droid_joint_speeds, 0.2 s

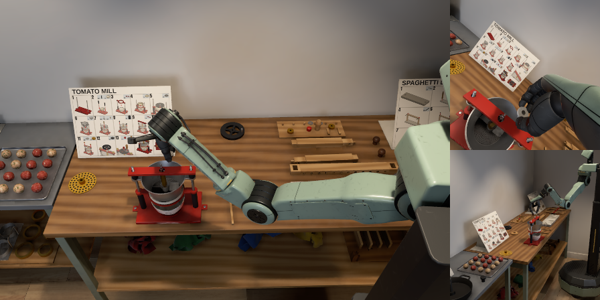R joints -72 52 80 -34 -109 44, 388 636 1090, 0 0 -100, 98 18 0, 21, tips 20 36 148, 31 77 150, 8 75 149, -14 51 67. Torso joints 623. Base. Camera -423 375 1948, 70 7 -72, 8 -100 -2

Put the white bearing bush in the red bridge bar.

[-0.14, 0.15, -0.28, -0.03, 0.05, 0.17, 0.95, 0.000, 0.000, 0.000, 0.000, 0.000, 0.000, 0.000, 0.000, 0.000, 0.000, 0.000, 0.000, 0.000, 0.000, 0.000, 0.00]
